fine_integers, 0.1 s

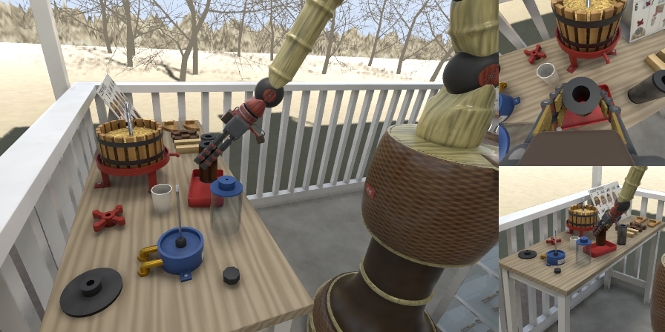R 737 -21 131, 65 -2 -76, -3 -100 0, 56. Camera 609 736 492, -1 -89 -45, -100 -2 6
73726,-2118,13084,29384,-491,10864,5587

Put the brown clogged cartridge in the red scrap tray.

73793,-2112,12658,29394,-486,10853,4658
